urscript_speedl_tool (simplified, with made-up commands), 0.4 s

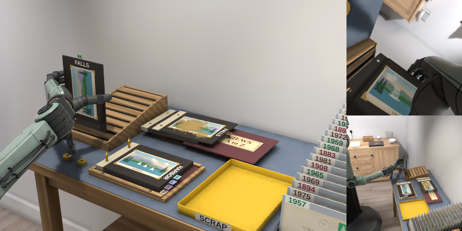R -253 505 1307, 56 3 83, -83 -1 56, 115, tips 20 -26 140, 27 139 140, 5 139 141, -16 138 138. Base. Camera 666, -1 41 91, 100 2 0

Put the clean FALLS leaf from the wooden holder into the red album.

speedl(in_tool([-0.013, -0.048, -0.029, 0.06, 0.33, 0.15]), a=5)
rq_move(0)
set_thumb([0.000, 0.000, 0.000])
set_index([0.000, 0.000, 0.000])
set_middle([0.000, 0.000, 0.000])
set_ring([-0.001, -0.003, 0.000])
set_base([0.000, 0.000, 0.000])
